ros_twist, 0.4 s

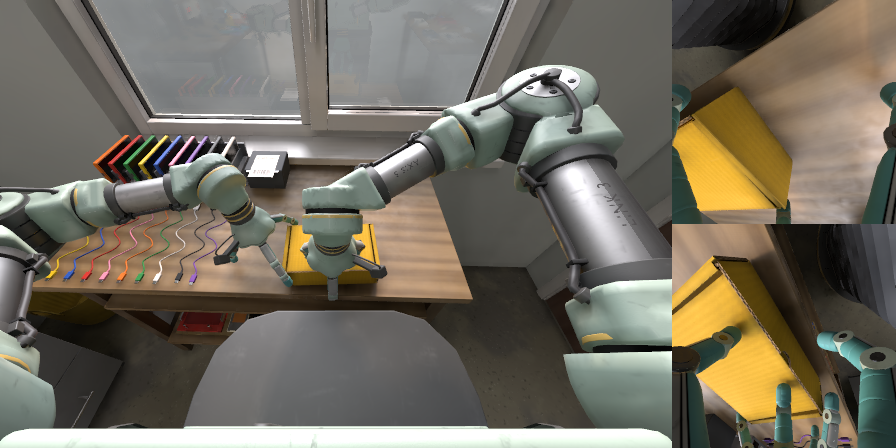R 373 9 71, 20 2 -98, -52 85 -9, 81, tips 0 -57 147, 41 24 146, -36 21 145. L 436 154 35, 1 -23 -97, -3 97 -23, 142, tips 0 101 134, 85 -50 136, -86 -51 135. Base. Head 0 49. Camera 102 1 536, 65 0 -76, 0 -100 0

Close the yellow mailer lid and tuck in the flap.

right_twist: {linear: {x: -0.001, y: -0.001, z: 0.002}, angular: {x: 0.00, y: 0.01, z: 0.00}}
right_gripper: {position: 0.089}
right_thumb: {thumb_x: 0.000, thumb_y: 0.026, thumb_z: -0.001}
right_index: {index_x: 0.000, index_y: 0.000, index_z: 0.000}
right_middle: {middle_x: -0.008, middle_y: 0.008, middle_z: -0.001}
left_twist: {linear: {x: 0.002, y: 0.000, z: 0.000}, angular: {x: 0.00, y: 0.00, z: 0.00}}
left_gripper: {position: 0.142}
left_thumb: {thumb_x: 0.000, thumb_y: 0.000, thumb_z: 0.000}
left_index: {index_x: 0.003, index_y: 0.000, index_z: -0.001}
left_middle: {middle_x: 0.000, middle_y: 0.000, middle_z: 0.000}
cmd_vel: {linear: {x: 0.000, y: 0.000}, angular: {z: 0.000}}
head: {pan: 0.00, tilt: 0.00}
